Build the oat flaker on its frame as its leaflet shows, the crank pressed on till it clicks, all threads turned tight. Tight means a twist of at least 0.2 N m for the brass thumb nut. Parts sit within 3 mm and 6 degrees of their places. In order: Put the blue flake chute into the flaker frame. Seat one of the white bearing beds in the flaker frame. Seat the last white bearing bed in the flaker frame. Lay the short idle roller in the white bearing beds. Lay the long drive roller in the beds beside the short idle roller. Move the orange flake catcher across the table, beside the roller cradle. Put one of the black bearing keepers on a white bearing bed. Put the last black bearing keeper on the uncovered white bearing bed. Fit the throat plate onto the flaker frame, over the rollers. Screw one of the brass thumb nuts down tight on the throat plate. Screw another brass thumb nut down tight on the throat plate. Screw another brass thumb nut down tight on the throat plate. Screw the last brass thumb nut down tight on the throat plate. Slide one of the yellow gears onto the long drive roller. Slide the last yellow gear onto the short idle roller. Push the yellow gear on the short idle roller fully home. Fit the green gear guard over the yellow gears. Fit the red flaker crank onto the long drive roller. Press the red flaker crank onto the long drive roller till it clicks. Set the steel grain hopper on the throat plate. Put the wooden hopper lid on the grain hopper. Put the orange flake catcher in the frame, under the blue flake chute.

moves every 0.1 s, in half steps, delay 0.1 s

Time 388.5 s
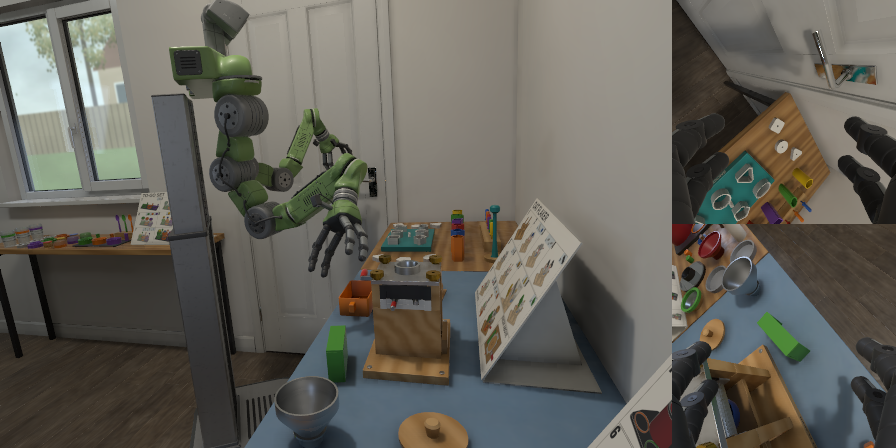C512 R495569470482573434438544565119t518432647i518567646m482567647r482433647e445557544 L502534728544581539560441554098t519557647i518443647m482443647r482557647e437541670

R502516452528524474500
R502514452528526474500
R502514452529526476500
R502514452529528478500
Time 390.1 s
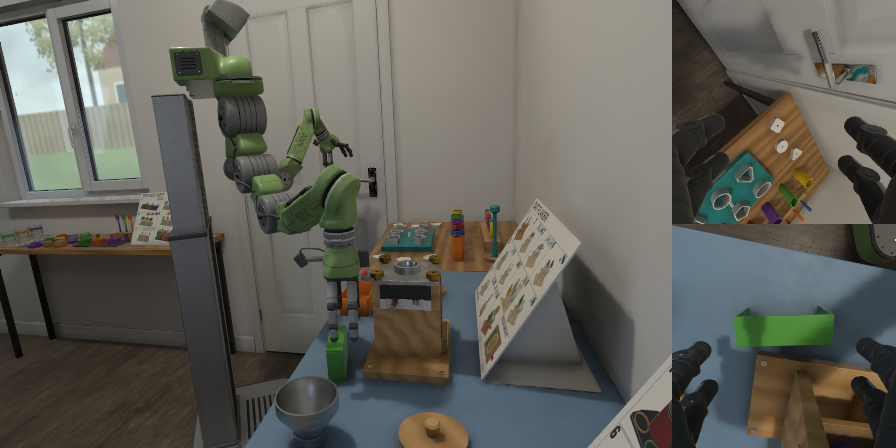C512 R498589440500600500507500600119t518432647i518567646m482567647r482433647e461545505 L502534728544581539560441554098t519557647i518443647m482443647r482557647e437541670

R496522501
R496542501
R497552503
R498546501t500503500i500497500m500497500r500502500
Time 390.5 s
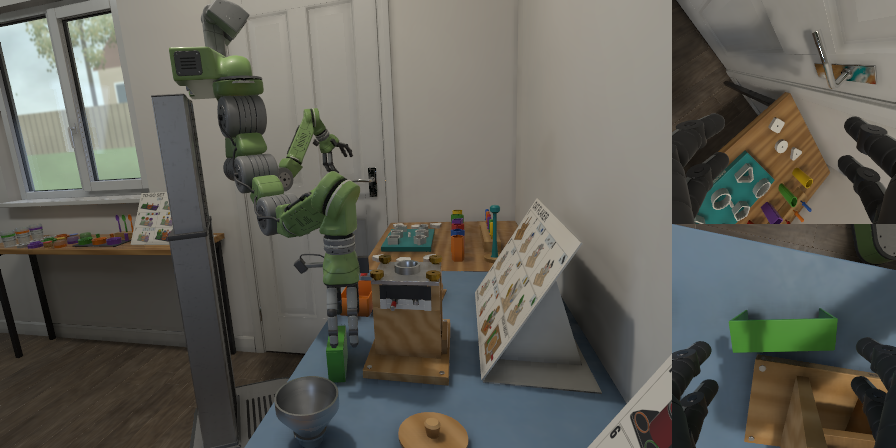C512 R497593441500600500506500600119t518432647i518567646m482567647r482433647e460547506 L502534728544581539560441554098t519557647i518443647m482443647r482557647e437541670

R498536501t500509500i500491500m500492500r500508500
R498522501t500512500i500489500m500489500r500511500
R497510503i500495500m500496499r500509499
R497502503i500496500m500496499r500504499
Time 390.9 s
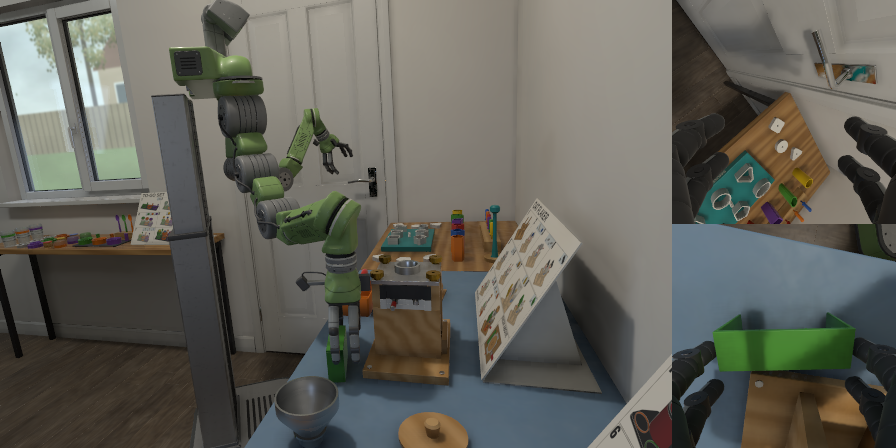C512 R498601440500600500506500600103t518441647i518560646m482560647r482440647e460549506 L502534728544581539560441554098t519557647i518443647m482443647r482557647e437541670

Rt500500501i500488501m500490501r500509501
Rt500518502i500461498m500464499r500533499
Rt500536498i500441488m500444489r500555489
Rt500540497m500451488r500548488
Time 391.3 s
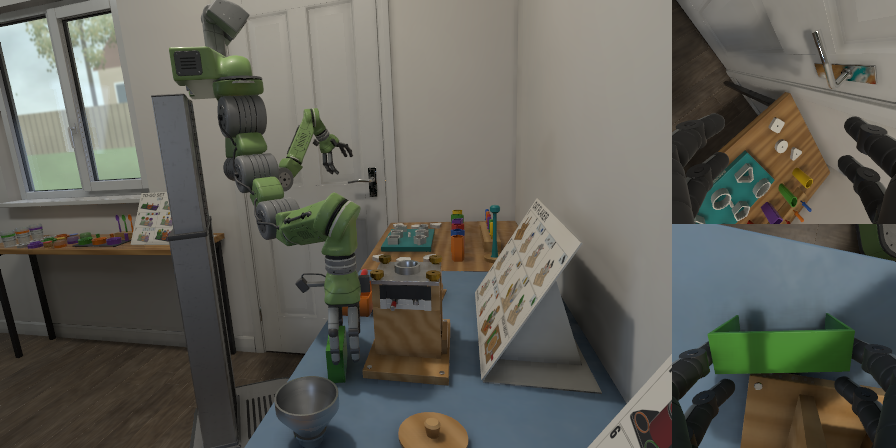C512 R497601441500600500506500600097t518441647i518554647m482546647r482453647e459550507 L502534728544581539560441554098t519557647i518443647m482443647r482557647e437541670

R498500501t500536497i500446486m500473489r500527489
Rt500534496i500456492m500504502r500496502
Rt500526498i500466496m500517506r500483506
Rt500518500i500474498m500525507r500475507
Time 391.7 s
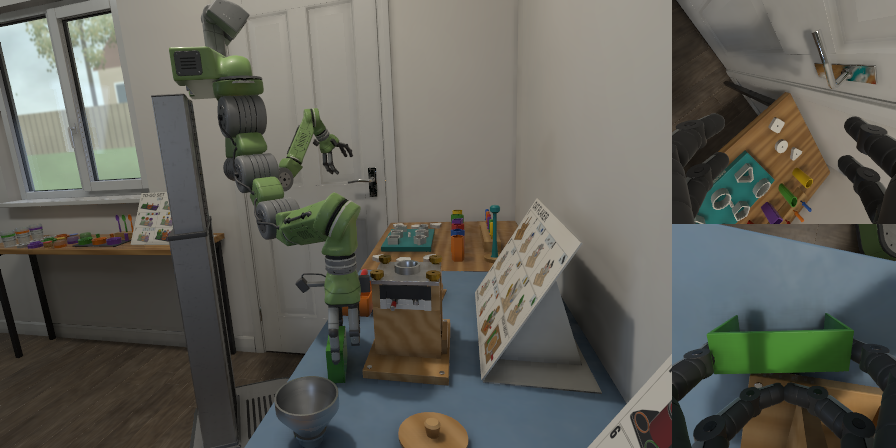C512 R497601440500600500506500600096t518443647i518554647m482506639r482493639e459549507 L502534728544581539560441554098t519557647i518443647m482443647r482557647e437541670

Rt500514500i500476499m500523505r500477505
Rt500511501i500479500m500517502r500483502
R498496501t500509501i500482500m500512501r500488501
R498482501t500509501i500484500m500509500r500491500
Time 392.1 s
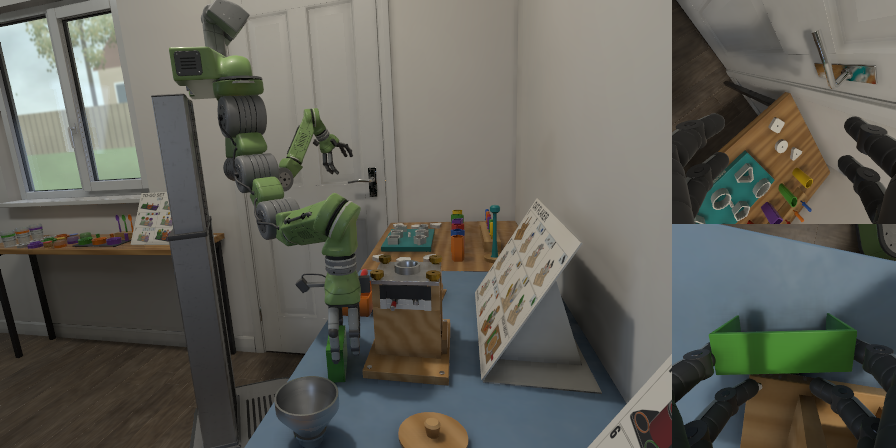C512 R498602441500600500506500600097t518444646i518556646m482532646r482467646e459550507 L502534728544581539560441554098t519557647i518443647m482443647r482557647e437541670

R499462502t500508501i500485500r500493500
R501434504500496500500i500486501m500504500
R506408509500492500500t500508501m500503500r500497500
R512388515500486500500t500507501
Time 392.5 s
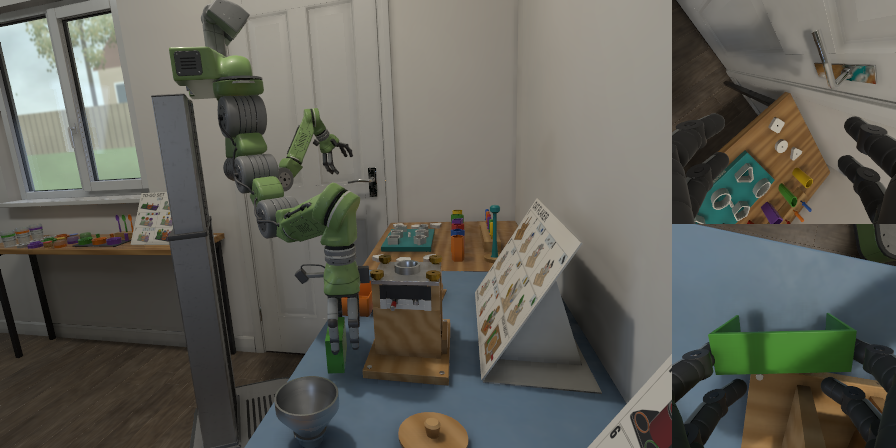C512 R498595441500600500506500600098t518443646i518556646m482541646r482458646e460548506 L502534728544581539560441554098t519557647i518443647m482443647r482557647e437541670

R518382522500482500500i500487501m500502501
R521378525500480500500r500498501
R524378527502478499500m500501500r500498500
R525382533502474501500
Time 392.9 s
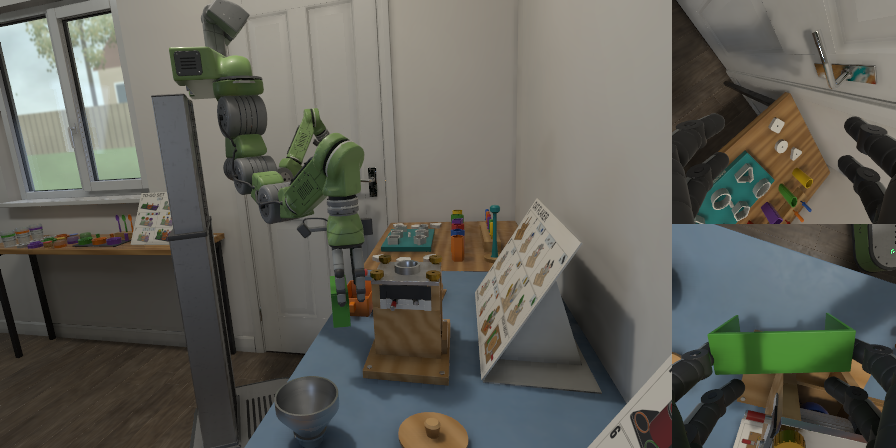C512 R501571445501600499494501600098t518442646i518556646m482543647r482456647e463537506 L502534728544581539560441554098t519557647i518443647m482443647r482557647e437541670

R529392538502470501500
R537412548500462500500m500501500
R548432558500454500500
R560454569500442500500e518436537 Le500502500
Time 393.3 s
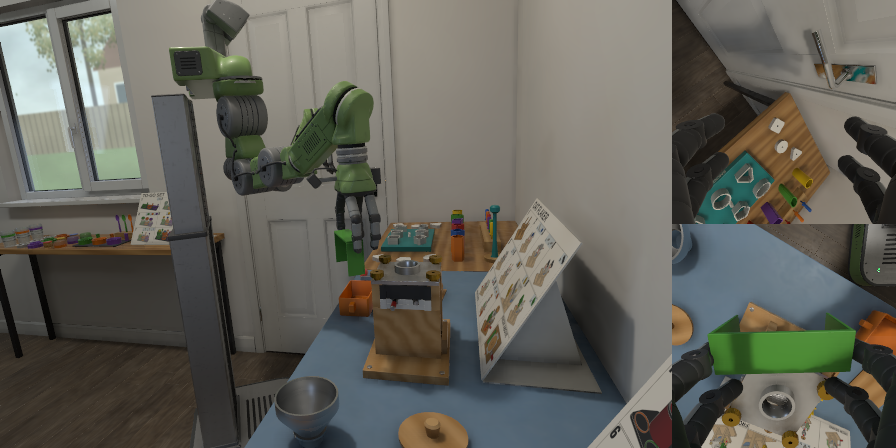C512 R508550452501600499473501596098t518442646i518556646m482543646r482455646e465516510 L502534728544581539560441554098t519557647i518443647m482443647r482557647e437541670

R568474579502434499500
R574494584502432499500
R572514584500432500500
R565534576500438500500
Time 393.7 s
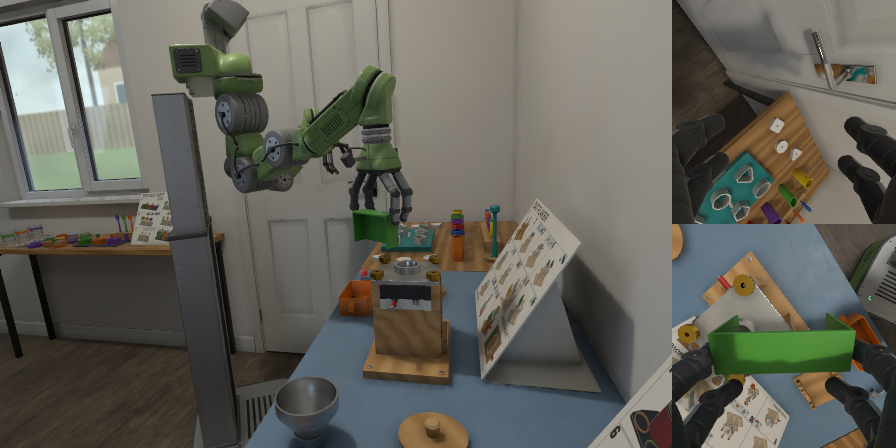C512 R522544468500600500433500575098t518442646i518556646m482544647r482455646e469507518 L502534728544581539560441554098t519557647i518443647m482443647r482557647e437541670

R557558568502444499500
R548582556502452499500
R541594545499460498500e512556522
R528588528499472498500e506548515
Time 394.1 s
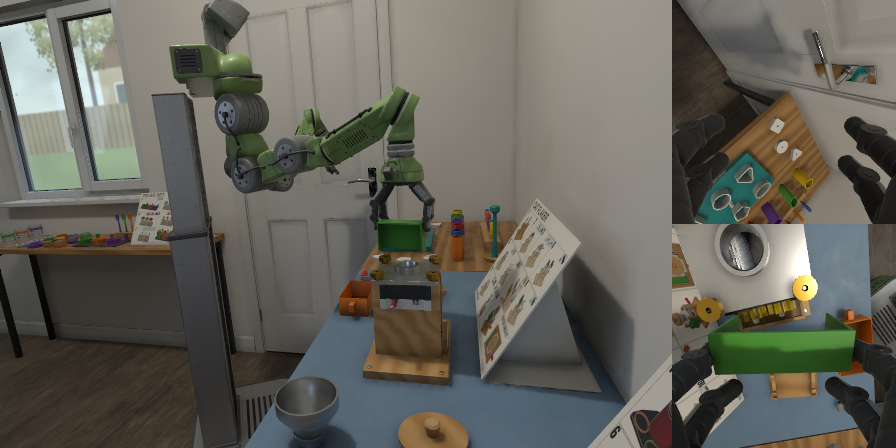C512 R535555482499600500409499541098t518442646i518556646m482544647r482455646e474513523 L502534728544581539560441554098t519557647i518443647m482443647r482557647e437541670

R515574510501482498500
R502548493501490498500
R496526486
R493510489
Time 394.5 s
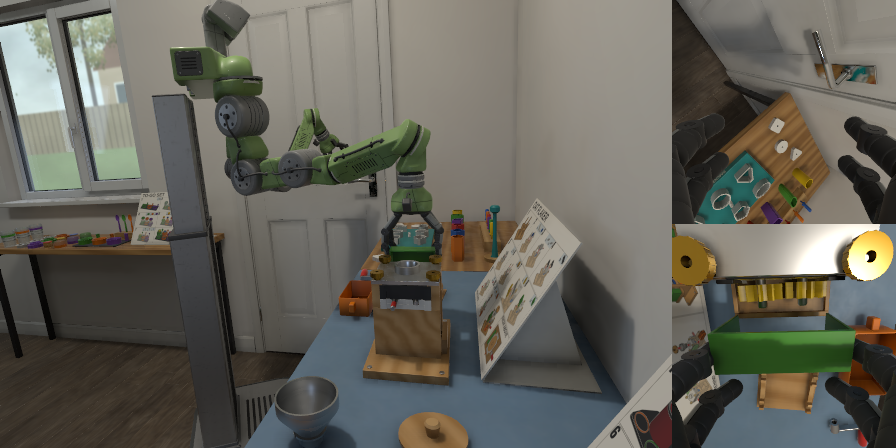C512 R540571485499600501403499526098t518442646i518556646m482544647r482455646e475521525 L502534728544581539560441554098t519557647i518443647m482443647r482557647e438542670

hold
hold
hold
R497498497
